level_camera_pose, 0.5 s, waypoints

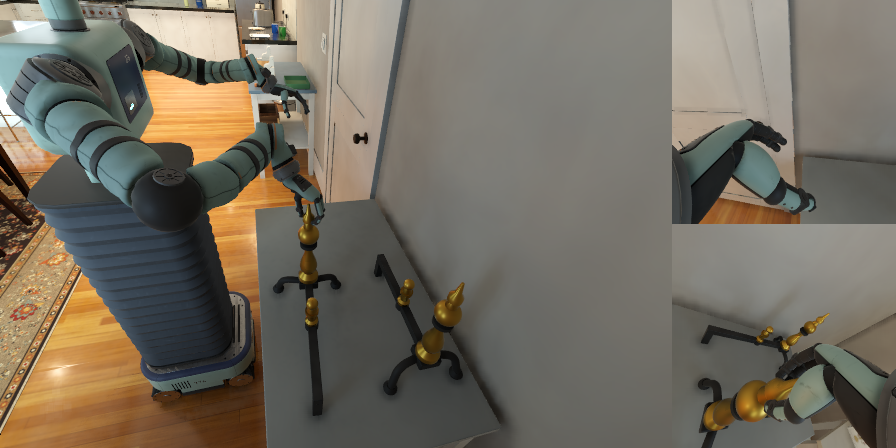R -37 473 589, 0 100 0, 86 0 -51, 27, tips 11 19 104, 18 59 105, 3 58 105. L -111 394 1072, 45 76 -46, -72 0 -69, 69, tips 13 1 104, 18 -81 106, 3 -80 106. Base. Camera 1552, 4 64 77, 100 -6 0
R491618397500600500586500449027t500500500i500500500m500500500 L472599518545576454428500431069t500500500i500500500m500500500 B500500500

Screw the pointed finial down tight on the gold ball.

R490619397500600500596500529038t501495500i500505500m501506500 L472598518545576453428500431070i500499500
